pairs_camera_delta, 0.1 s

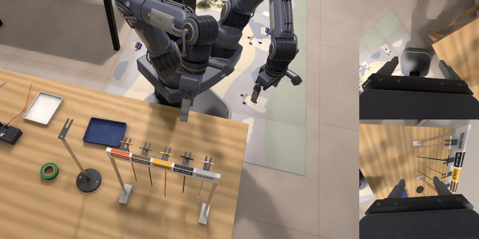R 21 -29 860, -13 82 55, -21 52 -83, 76. L 324 -107 1177, -3 52 85, -77 53 -35, 110. Camera 1871, 3 -52 -85

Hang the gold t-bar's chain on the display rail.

R: position x=+1 y=-5 z=+4 grip=+34 | L: position x=+0 y=+0 z=+0 rotation rx=-0.1 ry=+0.0 rz=+0.0
